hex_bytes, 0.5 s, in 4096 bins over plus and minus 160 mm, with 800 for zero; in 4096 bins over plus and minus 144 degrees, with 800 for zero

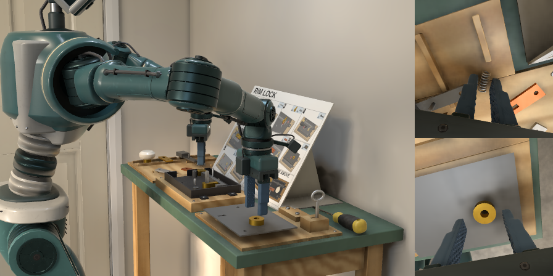R 110 419 1335, 0 100 1, 39 1 -92, 50. L -17 457 1934, 0 100 0, -11 0 -99, 18. Base. Camera 477, 0 20 98, 100 0 0

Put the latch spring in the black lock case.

8008008008008008008AE8017FD812801807800EFD800800800
